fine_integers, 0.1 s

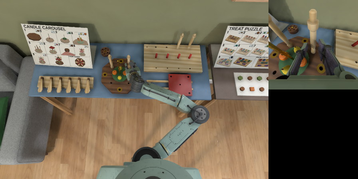R 820 101 112, 79 22 -57, 26 -97 -1, 34. Base. Camera 251 56 1236, 33 1 -94, 2 -100 0
82033,10088,11206,-26544,-3443,-13864,3371,0,0,0

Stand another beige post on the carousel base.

80568,8553,12406,-26645,-3323,-13770,3371,0,2,0
